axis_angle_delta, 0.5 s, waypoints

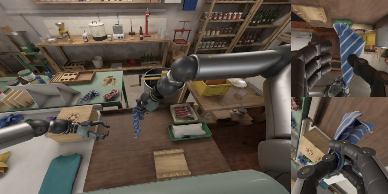R 452 -12 352, 25 44 -86, -70 -54 -47, 0, tips 0 -4 144, 23 -8 142, 0 11 150, -23 -6 143. L 416 199 215, -1 -91 -40, 100 -1 0, 26, tips 0 23 145, 23 -21 147, 0 -21 147, -23 -21 147. Base. Camera 134 -7 778, 68 -8 -73, -11 -99 0

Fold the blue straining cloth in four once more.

right position: 0.8 0.0 0.4; rotation: -0.24 -0.74 0.63 18.1; thumb: 0.0 1.5 -0.9; index: 0.0 0.0 0.0; middle: 0.0 -1.8 -0.8; ring: 0.0 -0.1 -0.1
left position: 0.0 0.0 0.0; gripper: 2.7; thumb: 0.0 0.1 0.0; index: 0.0 0.1 0.0; middle: 0.0 0.0 0.0; ring: 0.0 0.0 0.0
base: 0.0 0.0 0.0
